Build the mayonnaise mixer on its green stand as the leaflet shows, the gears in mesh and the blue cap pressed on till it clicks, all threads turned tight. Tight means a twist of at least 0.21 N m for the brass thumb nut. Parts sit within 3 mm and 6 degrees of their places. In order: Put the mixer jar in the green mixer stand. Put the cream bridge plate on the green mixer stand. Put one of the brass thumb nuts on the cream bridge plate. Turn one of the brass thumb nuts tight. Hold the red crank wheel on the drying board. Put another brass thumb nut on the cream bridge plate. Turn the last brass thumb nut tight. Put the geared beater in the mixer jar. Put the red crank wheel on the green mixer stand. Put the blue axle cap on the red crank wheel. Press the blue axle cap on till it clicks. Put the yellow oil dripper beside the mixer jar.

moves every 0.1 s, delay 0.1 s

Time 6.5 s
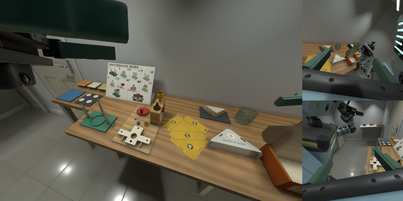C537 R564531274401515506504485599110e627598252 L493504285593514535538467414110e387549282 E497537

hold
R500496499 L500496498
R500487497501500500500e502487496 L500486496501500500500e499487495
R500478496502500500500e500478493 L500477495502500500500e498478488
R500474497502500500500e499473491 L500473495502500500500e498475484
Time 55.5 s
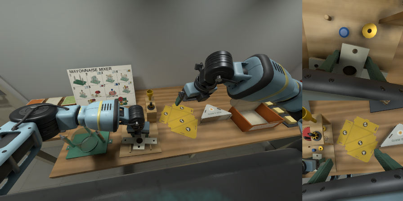C544 R547585337492594532597500524109e622554297 L487642322500600507600500498069e415565297 E492544

L500474497499506501500
L500475494498512501507
L500481493498516500500
L499488492498517500507
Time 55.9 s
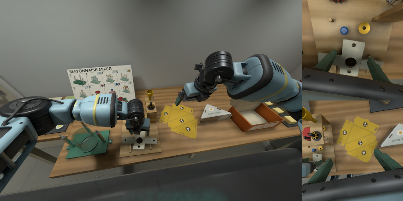C544 R547585338492594532597500524109e622554297 L487630321501600505598500482082e414559297 E492544

L499491491498517501500
L500491491498517501508
L501491492498517501500
L500492492498517501505
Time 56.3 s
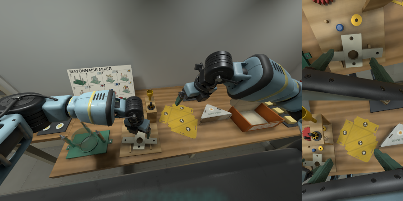C544 R547585338492594532597500524109e622554297 L487626317500600502590501457097e413556297 E492544

L500500492498516501500
L500509493498513500500
L500516496499507500500
L499518499
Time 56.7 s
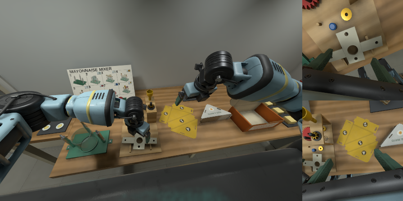C544 R547585338492594532597500524109e622554297 L487628314500600500581500441102e413558297 E492544

L500512500500501500500
hold
hold
hold
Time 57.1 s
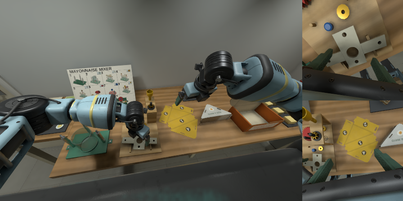C544 R547585338492594532597500524109e622554297 L486632314500600500580500440102e413559297 E492544

L500509500500499500500
L499519500
L499521499
L500517500
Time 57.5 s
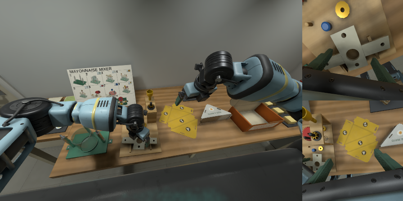C544 R547585338492594532597500524109e622554297 L486639314500600500581500441102e414563297 E492544

L500510500
hold
hold
L500500500500500500474
hold
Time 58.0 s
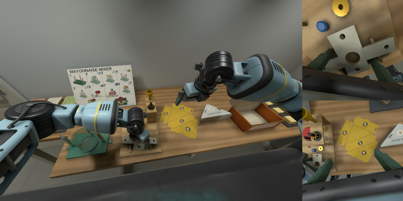C544 R547585338492594532597500524109e622554297 L486641314499600500581500441102e414564297 E492544

hold
hold
hold
hold
L500488500
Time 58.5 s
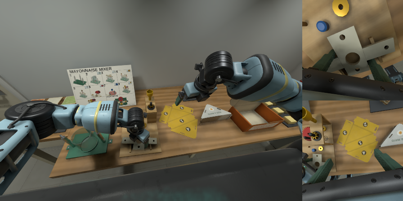C544 R547585338492594532597500524109e622554297 L486641314499600500581500441087e414564297 E492544

L500476500
L497464500e493476502
L493458499500499500500
L483457497500498500500
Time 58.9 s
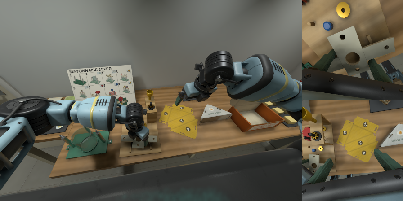C544 R547585337492594532597500524109e622554297 L485629314500600500581500441087e411556297 E492544

L471462494500498500500
L461471492500498500500
L456478492500497500500
L454483491499496500500
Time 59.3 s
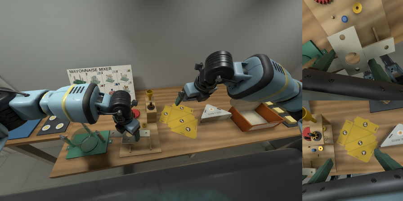C544 R547585337492594532597500524109e622554297 L472614311500600500583500444087e395548290 E492544

L454484491499496500500
L454484491500497500500
L454483492500497500500e465488465
L454483491500497500500
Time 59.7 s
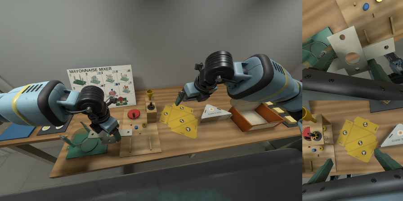C544 R547585337492594532597500524109e622554297 L452607307501600500586500448087e378544275 E492544

L454483491500497500500
L454484491500496500500
L454485492500496501500
L457490492500497501500
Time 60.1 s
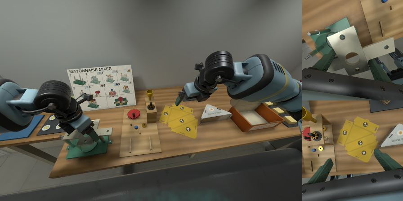C544 R547585337492594532597500524109e622554297 L431600303501600500588499453087e366542257 E492544

L463498493500498500500
L477508496
L491514499500499500500
L498511500
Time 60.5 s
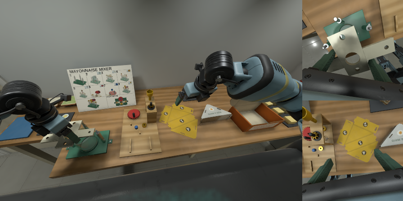C544 R547585337492594532597500524109e622554297 L418602301501600500590499455087e362544247 E492544

hold
hold
hold
L499500508e503496506
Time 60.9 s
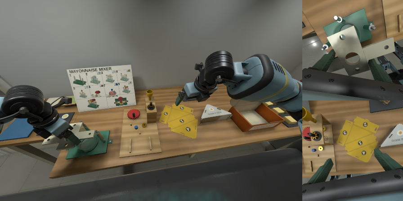C544 R547585337492594532597500524109e622554297 L417603301501600500590500456087e362545247 E492544

L498501516499500501500
L497502520
L497503519
L497505515
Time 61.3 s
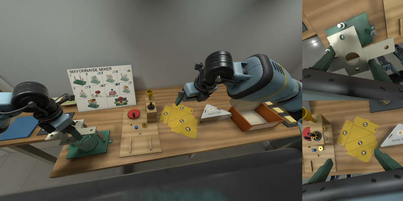C544 R547585338492594532597500524109e622554297 L416604309500600499590500456087e364544252 E492544

L498507509
L499506504
hold
hold
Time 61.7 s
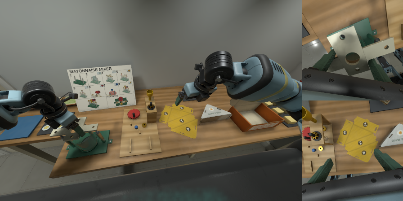C544 R547585338492594532597500524109e622554297 L416606311500600499590500456087e364545254 E492544

hold
L500500500
L500502500
L500504501
L500505501
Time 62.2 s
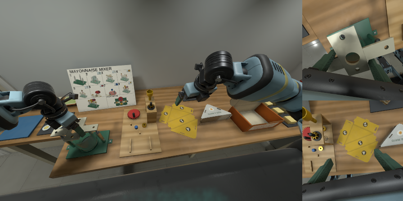C544 R547585338492594532597500524109e622554297 L416607311500600499590500456087e364545254 E492544

L500505500
L500505500
L500505500
L500505500
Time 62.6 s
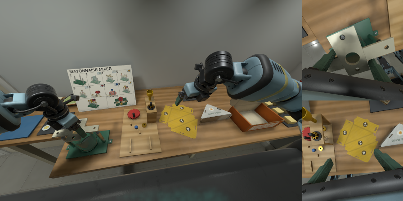C544 R547585338492594532597500524109e622554297 L416610311500600500590500456087e365546254 E492544

L500505500
L500505499
L500504499
L500504500
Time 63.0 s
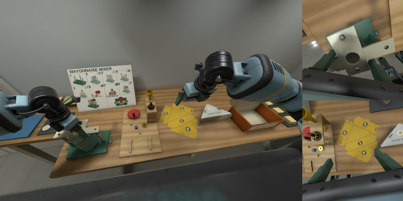C544 R547585338492594532597500524109e622554297 L416612311500600500590500456087e365547254 E492544

L500505500
L500505500
L500505500
L500505500
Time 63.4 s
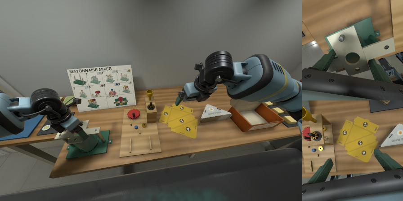C544 R547585338492594532597500524109e622554297 L415614311500600499590500456087e365548255 E492544

L500504500
L500504500
L500505500
L500505500
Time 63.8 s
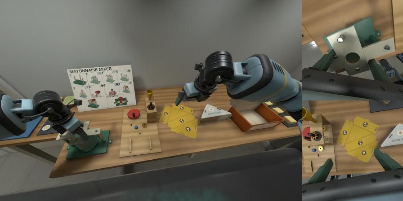C544 R547585338492594532597500524109e622554297 L415617311500600499590500456087e365549255 E492544

L500503500
hold
hold
L500501500499500499518
hold
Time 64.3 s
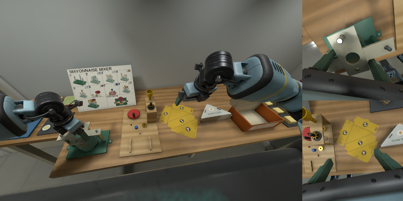C544 R547585338492594532597500524109e622554297 L415618311500600499590500456089e365549255 E492544

L500500500500500500500
hold
L500493500
L500482500
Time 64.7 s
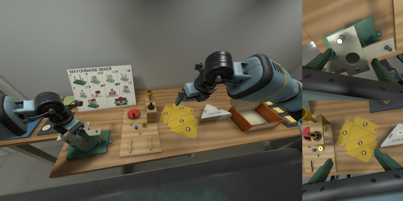C544 R547585338492594532597500524109e622554297 L415618311500600499590499456105e365549255 E492544

L503470501e500486500
L509461504501500499497
L522470508503499499490
L537494514504498498500
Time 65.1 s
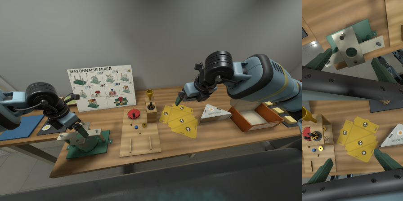C544 R547585338492594533597500524109e622554298 L418604313501600501590499456096e366543257 E492544

L547510519505498498492
L550515520506498498500e523505536
L550515519507498497493e524505534
L549515518507498497500e526507533
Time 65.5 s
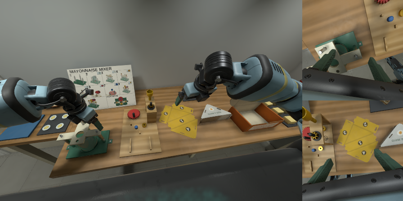C544 R547585338492594532597500524109e622554297 L439607320504600509591500459081e376545272 E492544

L549516518506498497492e529510532
L549515519506497497500e532510530
L549515519506498497492
L549516518507498497500
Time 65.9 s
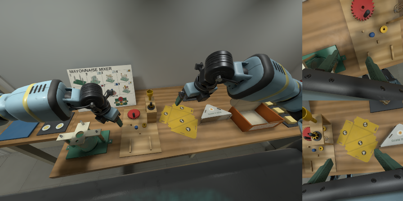C544 R547585338492594532597500524109e622554297 L463615329508598519593500462064e390550286 E492544

L549515518507498497492
L549514519506498497500
L545518518506498498495
L540524516506498498500e536515514
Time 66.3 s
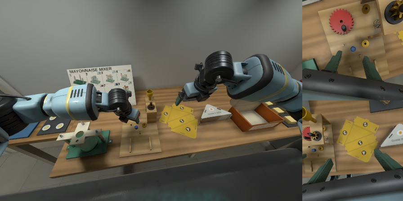C544 R547585338492594532597500524109e622554297 L482621337511596527594499465051e407557295 E492544

L528526511504499498500
L512524505
L501517501
L499509500
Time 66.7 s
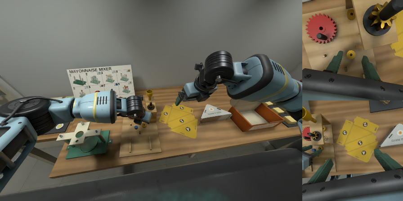C544 R547585337492594532597500524109e622554297 L492632340512594532594499466051e414562297 E492544

hold
hold
hold
L499509500501499501500
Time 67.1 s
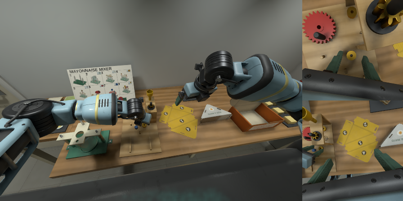C544 R547585338492594532597500524109e622554297 L492633340512594532594499466051e415563297 E492544

L499519500
L499521500
L500517500
L500510500
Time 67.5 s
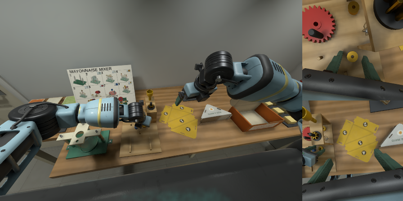C544 R547585337492594532597500524109e622554297 L491640340511594533594500467051e416567296 E492544

hold
hold
L500500500500500500467
hold
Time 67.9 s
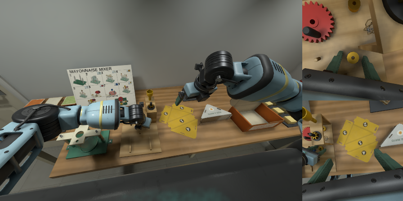C544 R547585338492594532597500524109e622554297 L492641340511594533594500467051e416568296 E492544

hold
hold
hold
hold
L500489500
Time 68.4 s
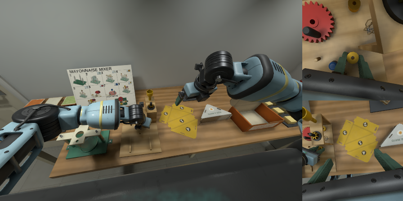C544 R547585337492594532597500524109e622554297 L492641340511594533594500467029e416568296 E492544

L498477499
L488469496500498500500
L477468491500496500500e476478496
L465472489500494500500
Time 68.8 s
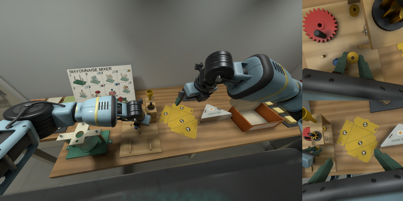C544 R547585337492594532597500524109e622554297 L488631339510594533595500469029e409561296 E492544

L457479486500493500500
L455483485500493500500
L454483484499493501500
L454483485499492500500e463486474
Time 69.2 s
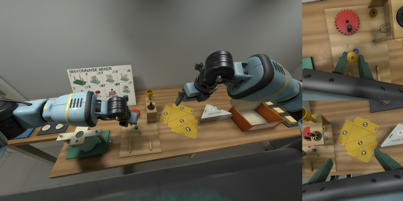C544 R547585337492594532597500524109e622554297 L470622333507594534598500479029e392555287 E492544

L455483485500492500500e464486471
L455483485500493500500e466488469
L455484485499493500500e467490467
L455484485499493500500e469490464
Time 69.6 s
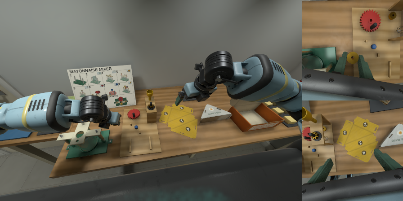C544 R547585337492594532597500524109e622554297 L450614326503594535599500490029e377550273 E492544

L454482485500492500500
L455482484500492500500
L455484484500493501500
L454483485500493501500
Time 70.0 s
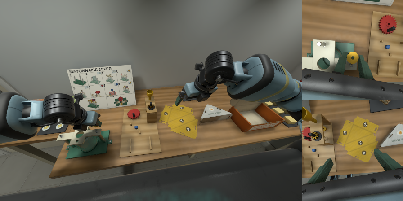C544 R547585337492594532597500524109e622554297 L430607319500594535600500501029e365547255 E492544

L454483486500492500500
L455484485499493500500
L455484485500493500500
L458489486500493500500
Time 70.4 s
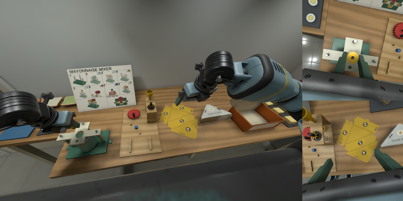C544 R547585337492594532597500524109e622554297 L409599313496594534599500512029e358546235 E492544

L462497487500494500500
L476508492500496500500
L491515497
L499511500
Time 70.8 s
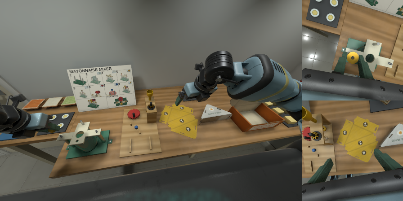C544 R547585337492594532597500524109e622554297 L396600308494594534598499520029e357547225 E492544

hold
hold
hold
L499507501499499501500
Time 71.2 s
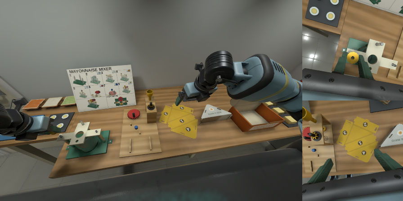C544 R547585337492594532597500524109e622554297 L396602308493594534598500520029e357547225 E492544

L499514502
L500515501499500501500
L500512500
L499507499
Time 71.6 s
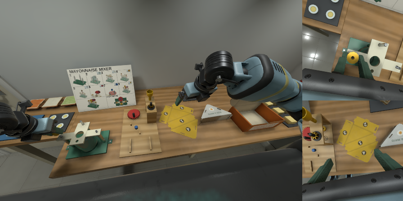C544 R547585337492594532597500524109e622554297 L396607308492594533598501520029e357548226 E492544

hold
L500500500
hold
hold
